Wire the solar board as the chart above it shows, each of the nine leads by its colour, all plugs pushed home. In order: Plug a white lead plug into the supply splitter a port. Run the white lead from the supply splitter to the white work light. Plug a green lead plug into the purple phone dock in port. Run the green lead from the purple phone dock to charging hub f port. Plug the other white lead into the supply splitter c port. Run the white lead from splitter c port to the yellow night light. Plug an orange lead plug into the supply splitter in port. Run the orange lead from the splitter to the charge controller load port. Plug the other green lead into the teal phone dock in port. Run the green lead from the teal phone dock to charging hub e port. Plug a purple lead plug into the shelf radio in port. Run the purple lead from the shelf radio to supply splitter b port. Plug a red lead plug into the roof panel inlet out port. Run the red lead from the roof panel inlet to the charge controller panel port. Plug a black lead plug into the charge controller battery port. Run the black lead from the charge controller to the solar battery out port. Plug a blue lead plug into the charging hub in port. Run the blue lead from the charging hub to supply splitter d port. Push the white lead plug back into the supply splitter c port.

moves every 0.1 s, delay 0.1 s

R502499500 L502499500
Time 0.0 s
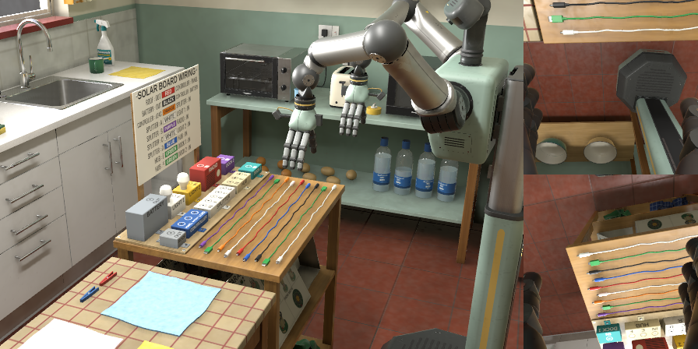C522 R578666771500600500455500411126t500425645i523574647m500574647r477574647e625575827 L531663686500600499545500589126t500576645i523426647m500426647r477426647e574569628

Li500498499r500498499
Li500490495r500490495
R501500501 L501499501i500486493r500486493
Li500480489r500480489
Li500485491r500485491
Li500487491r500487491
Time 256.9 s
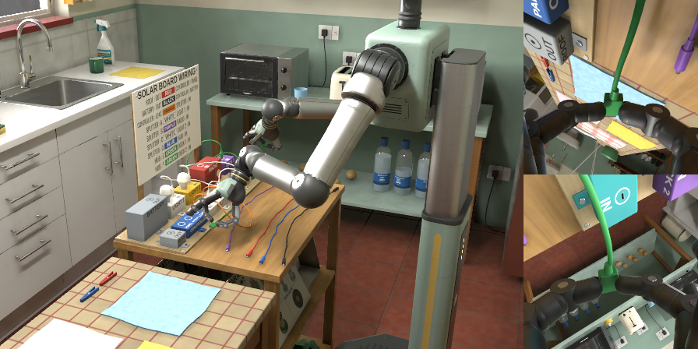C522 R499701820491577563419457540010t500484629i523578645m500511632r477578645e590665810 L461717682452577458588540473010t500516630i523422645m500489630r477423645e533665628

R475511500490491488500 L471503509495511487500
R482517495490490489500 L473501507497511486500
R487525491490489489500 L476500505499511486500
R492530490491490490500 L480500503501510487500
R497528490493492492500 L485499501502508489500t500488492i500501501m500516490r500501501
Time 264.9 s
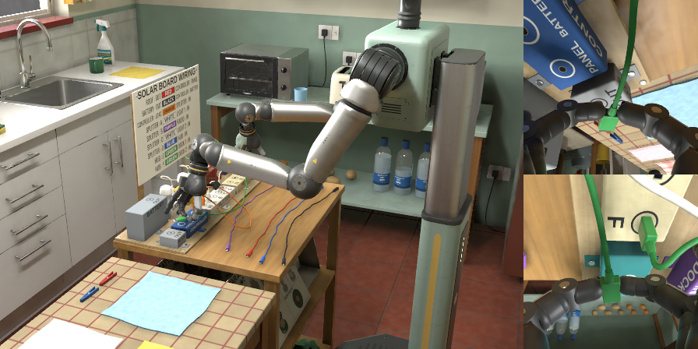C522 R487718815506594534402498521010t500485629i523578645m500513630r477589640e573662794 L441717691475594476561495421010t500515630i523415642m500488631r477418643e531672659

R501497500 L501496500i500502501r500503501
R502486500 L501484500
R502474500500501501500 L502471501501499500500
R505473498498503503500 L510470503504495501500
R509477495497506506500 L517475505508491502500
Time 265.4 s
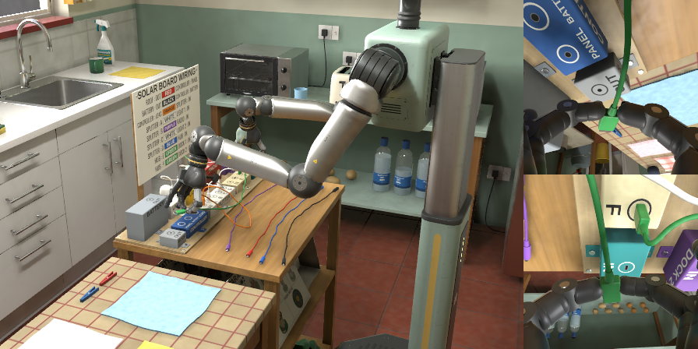C522 R487711815505594534402497522010t500485629i523578645m500513630r477589640e574662793 L441709691475594477562497422010t500515630i523418644m500488631r477422645e532672661

R512484494496509508500t500507496m500489494 L520484506510488503500t500491494i500501500m500512493
R513489494495510509500t500506497m500490495 L520489508511487504500t500492495m500511494r500501501
R512494495495511510500 L518493509511487505500t500493495i500501500m500510494
R510495496496511510500e514511491 L516494510511486505500i500503501r500501500
R509495496496511510500e513509491 L515496510511486505500
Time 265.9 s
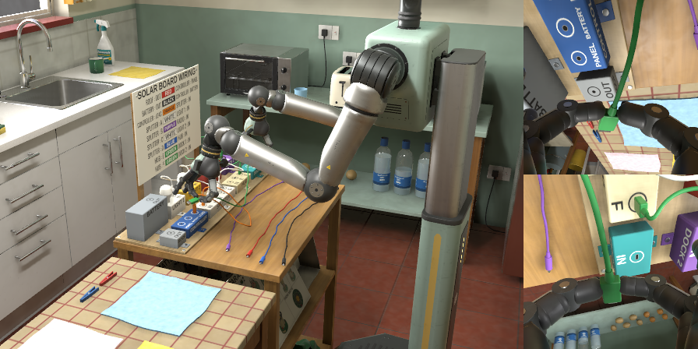C522 R493705812494596526410484539010t500485629i523578645m500513630r477589640e582670789 L451702695472596490577516439010t500515630i523420644m500488631r477422645e543678666

R509496495496511511500 L514497510511487505500t500492495m500511494
R509496495496511511500 L514497510512487504500t500493495m500510494
R508496496496511510500 L514497510512487504500
R507497496495511510500 L513497511512487505500
R507498496495511511500 L513498511512486504500t500492495m500511494
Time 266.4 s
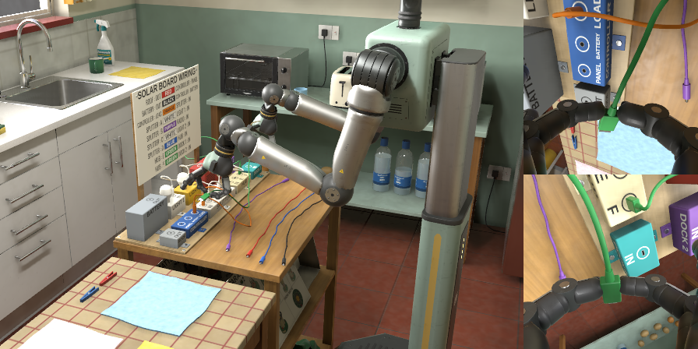C522 R496703809479596521424471559010t500485629i523578645m500513630r477589640e591675784 L458701701465593504587534466010t500515630i523422645m500488631r477423645e554681666

R508498496496511511500 L512498510512486504500t500493495m500510494
R508498496496511511500 L512499510512487504500
R507498496495510511500 L512499511512487504500
R507498497495510511500 L512499511512487503500
R506499497496510510500 L511499510512488503500
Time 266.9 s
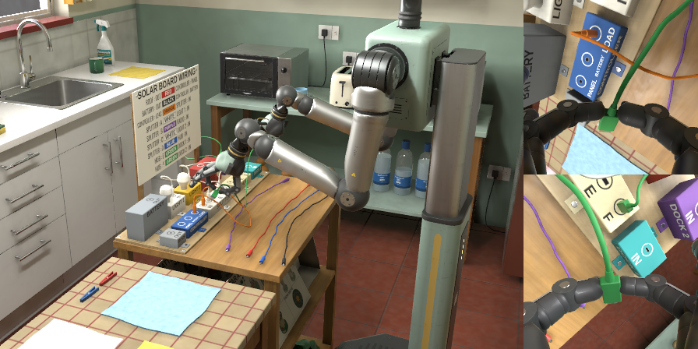C522 R499702807463591518445464575010t500485629i523578645m500513630r477589640e602680780 L464700707455588515589545499010t500515630i523422645m500488631r477423645e565683664

R506499497495510510500 L510500510512487503500
R506499496495511511500 L511500511513487503500
R506499496495510511500 L510500509513488503500
R507499497495510511500 L510500510513488503500
R507499497494510511500 L511500510513487503500
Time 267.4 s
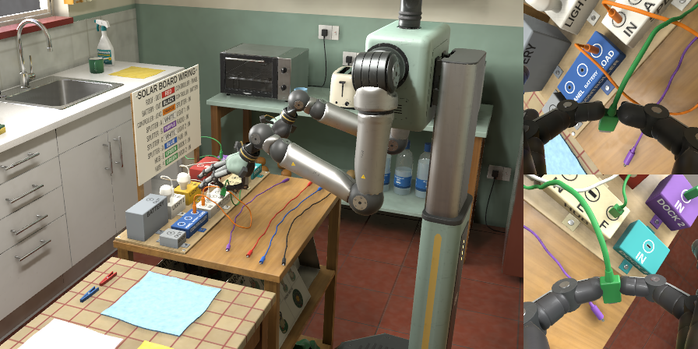C522 R502702805449584518469463587010t500485629i523578645m500513630r477589640e614683779 L469700713446581524583546531010t500515630i523422645m500488631r477423645e574684658

R506499497494510511500 L511500510513487502500
R506500496494510512500 L510501510513487502500e502498480
R506500497495510512500e524500506 L510501510513487502500t500492495m500511493e501498482
R506500498494510511500e522499505 L510501510513488502500t500493496m500510494e505498489
R506500498494509511500e520499499 L510501510513488502500t500491495m500512493e510499498
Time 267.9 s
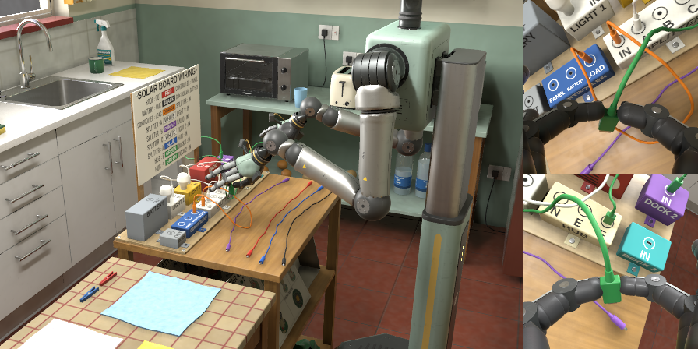C522 R504702804437575520491468594010t500485629i523578645m500513630r477589640e627684779 L474701719438573528572539558010t500515630i523422645m500488631r477423645e577683648

R506501497494509511500e519499493 L510501510513488502500t500493496m500510494
R506501496494509511500e518500489 L510501511514488502500t500492495m500511493
R506500497494509512500e517499487 L510501510514488502500t500493496m500510494
R506500498493509512500e516499485 L510501509513488503500
R506500498493509511500 L510501510513488503500
